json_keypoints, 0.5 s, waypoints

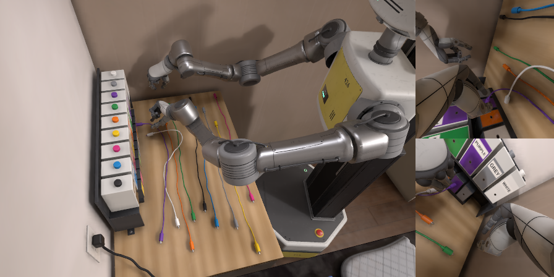R 786 -246 116, 7 -25 -97, 97 26 0, 9, tips 16 33 134, 17 68 135, 7 48 80, -11 43 71. L 784 -56 87, 65 15 -74, -22 97 0, 11, tips 15 -31 134, 17 -70 136, 7 -47 81, -11 -43 71. Base. Camera 568 691 966, -2 -61 -79, -100 -3 4
{"right": {"points": [777.8, -216.6, 231.6, 772.2, -249.9, 115.5, 799.9, -242.5, 115.6], "thumb": [15.7, 33.0, 134.2], "index": [16.7, 68.0, 135.4], "middle": [6.8, 47.6, 80.4], "ring": [-10.5, 43.5, 71.0]}, "left": {"points": [706.0, -74.0, 175.7, 781.0, -40.6, 86.8, 787.9, -71.1, 86.7], "thumb": [15.3, -31.1, 134.2], "index": [16.6, -69.8, 135.6], "middle": [7.0, -47.2, 80.6], "ring": [-10.7, -43.1, 71.1]}, "base": [0.0, 0.0, 0.000]}

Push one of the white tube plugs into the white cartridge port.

{"right": {"points": [779.1, -216.2, 231.8, 773.5, -249.5, 115.8, 801.2, -242.1, 115.9], "thumb": [15.2, 32.9, 134.2], "index": [15.9, 68.3, 135.6], "ring": [-10.5, 43.8, 70.7]}, "left": {"points": [706.3, -72.6, 174.2, 781.2, -39.2, 85.2, 788.2, -69.7, 85.2], "thumb": [15.2, -31.0, 134.2], "index": [16.6, -70.5, 135.6], "middle": [6.9, -46.5, 80.1], "ring": [-11.0, -43.3, 71.1]}, "base": [0.1, 0.0, 0.000]}
